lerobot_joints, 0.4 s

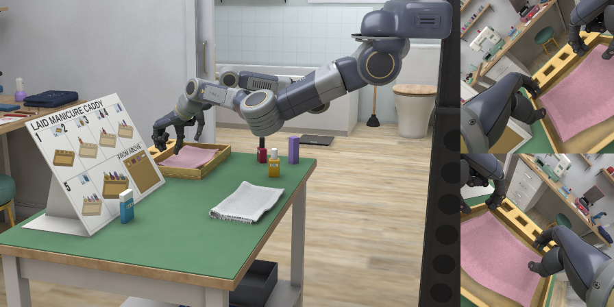R joints 13 57 -43 54 29 -58 12, 710 -108 82, 8 5 -100, 97 20 9, 32, tips 15 24 125, 24 71 125, 6 70 125, -10 40 66, -21 39 60. L joints 13 67 -69 53 42 -52 30, 707 60 81, 8 -5 -100, -98 19 -9, 33, tips 14 -23 124, 23 -71 125, 6 -71 125, -10 -40 66, -21 -39 60. Torso joints 546. Base. Camera -38 1672 556, 31 -91 -27, -95 -32 -1
{"right_j1.pos": 12.5, "right_j2.pos": 56.7, "right_j3.pos": -43.0, "right_j4.pos": 54.5, "right_j5.pos": 29.4, "right_j6.pos": -58.2, "right_j7.pos": 11.7, "right_grip.pos": 33, "right_thumb_x.pos": 14.7, "right_thumb_y.pos": 23.6, "right_thumb_z.pos": 124.8, "right_index_x.pos": 23.9, "right_index_y.pos": 70.6, "right_index_z.pos": 125.2, "right_middle_x.pos": 6.0, "right_middle_y.pos": 70.4, "right_middle_z.pos": 125.1, "right_ring_x.pos": -9.9, "right_ring_y.pos": 40.2, "right_ring_z.pos": 65.9, "right_little_x.pos": -21.4, "right_little_y.pos": 38.7, "right_little_z.pos": 59.8, "left_j1.pos": 13.4, "left_j2.pos": 67.0, "left_j3.pos": -69.3, "left_j4.pos": 52.5, "left_j5.pos": 41.6, "left_j6.pos": -52.2, "left_j7.pos": 30.1, "left_grip.pos": 35, "left_thumb_x.pos": 14.5, "left_thumb_y.pos": -22.9, "left_thumb_z.pos": 124.3, "left_index_x.pos": 23.4, "left_index_y.pos": -71.2, "left_index_z.pos": 124.7, "left_middle_x.pos": 6.4, "left_middle_y.pos": -71.2, "left_middle_z.pos": 124.8, "left_ring_x.pos": -9.8, "left_ring_y.pos": -40.1, "left_ring_z.pos": 66.3, "left_little_x.pos": -21.2, "left_little_y.pos": -39.0, "left_little_z.pos": 59.8, "t1.pos": 545.9, "forward.pos": 0.0, "left.pos": 0.0, "turn_left.pos": 0.0}

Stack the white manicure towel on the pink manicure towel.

{"right_j1.pos": 8.8, "right_j2.pos": 50.3, "right_j3.pos": -46.0, "right_j4.pos": 68.8, "right_j5.pos": 20.7, "right_j6.pos": -68.4, "right_j7.pos": 25.5, "right_grip.pos": 37, "right_thumb_x.pos": 14.8, "right_thumb_y.pos": 21.4, "right_thumb_z.pos": 124.7, "right_index_x.pos": 23.9, "right_index_y.pos": 72.3, "right_index_z.pos": 125.1, "right_middle_x.pos": 6.0, "right_middle_y.pos": 71.9, "right_middle_z.pos": 125.1, "right_ring_x.pos": -9.9, "right_ring_y.pos": 40.3, "right_ring_z.pos": 65.9, "right_little_x.pos": -21.2, "right_little_y.pos": 38.8, "right_little_z.pos": 59.9, "left_j1.pos": 31.3, "left_j2.pos": 60.8, "left_j3.pos": -72.1, "left_j4.pos": 72.9, "left_j5.pos": 41.8, "left_j6.pos": -59.6, "left_j7.pos": 27.1, "left_grip.pos": 38, "left_thumb_x.pos": 14.5, "left_thumb_y.pos": -21.0, "left_thumb_z.pos": 124.2, "left_index_x.pos": 23.4, "left_index_y.pos": -72.7, "left_index_z.pos": 125.7, "left_middle_x.pos": 6.4, "left_middle_y.pos": -72.7, "left_middle_z.pos": 124.8, "left_ring_x.pos": -9.9, "left_ring_y.pos": -40.2, "left_ring_z.pos": 65.7, "left_little_x.pos": -21.0, "left_little_y.pos": -39.0, "left_little_z.pos": 59.8, "t1.pos": 545.0, "forward.pos": 0.0, "left.pos": 0.2, "turn_left.pos": 0.0}
